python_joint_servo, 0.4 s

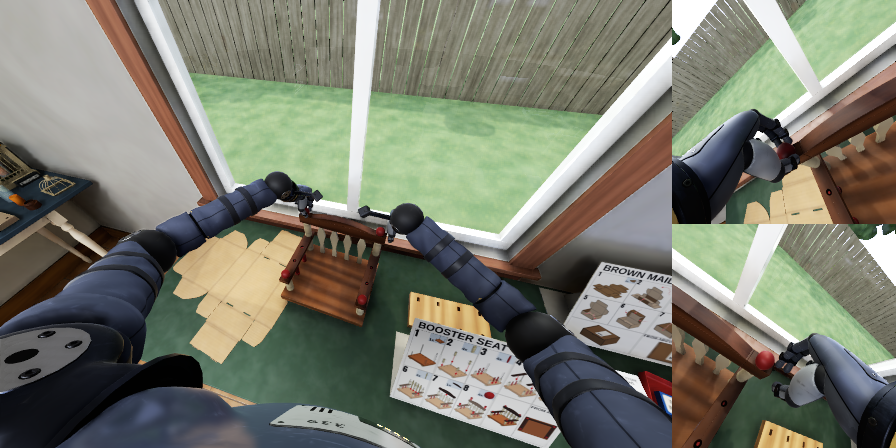R joints 46 15 -58 85 15 -79 57, 610 -41 294, 0 0 -100, 100 -5 0, 21, tips 15 29 124, 24 65 125, 7 65 125, -10 40 66, -22 39 59. L joints 48 42 -57 82 40 -57 35, 644 263 292, -1 1 -100, -100 5 1, 18, tips 23 -31 124, 24 -64 125, 5 -65 124, -10 -40 62, -21 -39 56. Torso joints 929. Base. Head 14 49. Camera 126 19 877, 63 16 -76, 25 -97 0
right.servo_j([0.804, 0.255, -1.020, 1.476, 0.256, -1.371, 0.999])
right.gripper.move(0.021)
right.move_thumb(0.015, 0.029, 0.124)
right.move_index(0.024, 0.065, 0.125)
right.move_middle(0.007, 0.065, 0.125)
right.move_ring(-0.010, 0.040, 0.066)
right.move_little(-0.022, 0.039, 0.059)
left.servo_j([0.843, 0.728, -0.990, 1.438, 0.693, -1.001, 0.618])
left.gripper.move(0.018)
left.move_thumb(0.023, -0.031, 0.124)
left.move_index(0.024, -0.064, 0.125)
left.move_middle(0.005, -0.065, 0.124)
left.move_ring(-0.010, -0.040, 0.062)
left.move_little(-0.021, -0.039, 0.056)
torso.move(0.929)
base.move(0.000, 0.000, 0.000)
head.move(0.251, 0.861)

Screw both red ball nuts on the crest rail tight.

right.servo_j([0.805, 0.253, -1.020, 1.473, 0.257, -1.371, 0.999])
right.move_index(0.024, 0.064, 0.125)
right.move_little(-0.021, 0.039, 0.059)
left.servo_j([0.929, 0.756, -1.043, 1.242, 1.330, -0.857, -0.343])
left.gripper.move(0.004)
left.move_thumb(0.014, -0.039, 0.121)
left.move_index(0.023, -0.059, 0.124)
left.move_middle(0.006, -0.060, 0.123)
left.move_ring(-0.010, -0.041, 0.058)
left.move_little(-0.021, -0.039, 0.053)
head.move(0.253, 0.861)
